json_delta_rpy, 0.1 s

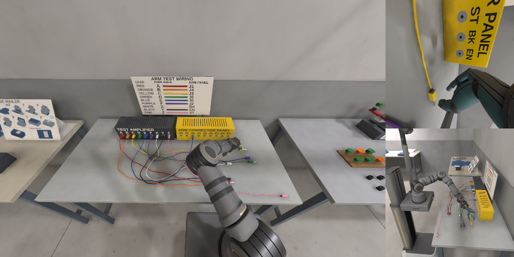R 593 -143 46, 3 -70 -71, 100 4 -1, 14, tips 13 21 104, 12 59 105, 5 37 62. Base. Camera 22 161 760, 71 2 -70, 3 -100 0

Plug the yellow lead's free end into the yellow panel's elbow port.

{"arm": {"position": {"x": 0.6, "y": -3.6, "z": -8.4}, "rotation": {"roll": 0.0, "pitch": 0.0, "yaw": -0.2}, "grip": 0.17}}
